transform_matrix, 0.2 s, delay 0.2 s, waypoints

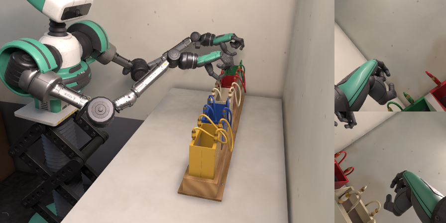R 693 108 264, 73 7 -68, 60 40 69, 10, tips 17 29 107, 18 65 108, 6 44 74, -10 40 66, -21 39 59. L 706 443 264, 74 3 -67, -67 10 -74, 10, tips 17 -29 106, 18 -65 108, 7 -43 74, -10 -40 66, -21 -39 59. Base. Camera 798 -1056 641, -26 87 -42, 96 28 -1
right matrix: -0.320 0.602 0.732 0.693 0.914 0.399 0.072 0.108 -0.249 0.692 -0.678 0.264; gripper: 0.010; thumb: 0.017 0.029 0.107; index: 0.018 0.065 0.108; middle: 0.006 0.044 0.074; ring: -0.010 0.040 0.066; little: -0.021 0.039 0.059
left matrix: -0.050 -0.666 0.744 0.706 -0.994 0.103 0.025 0.443 -0.093 -0.739 -0.667 0.264; gripper: 0.010; thumb: 0.017 -0.029 0.106; index: 0.018 -0.065 0.108; middle: 0.007 -0.043 0.074; ring: -0.010 -0.040 0.066; little: -0.021 -0.039 0.059
base: 0.000 0.000 0.000

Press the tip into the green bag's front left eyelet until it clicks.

right matrix: -0.295 0.684 0.667 0.692 0.955 0.188 0.230 0.128 0.032 0.705 -0.709 0.264; gripper: 0.011; index: 0.017 0.065 0.108; ring: -0.010 0.040 0.065
left matrix: -0.001 -0.714 0.700 0.705 -0.994 -0.078 -0.081 0.485 0.112 -0.696 -0.710 0.262; middle: 0.006 -0.043 0.074; ring: -0.010 -0.040 0.065
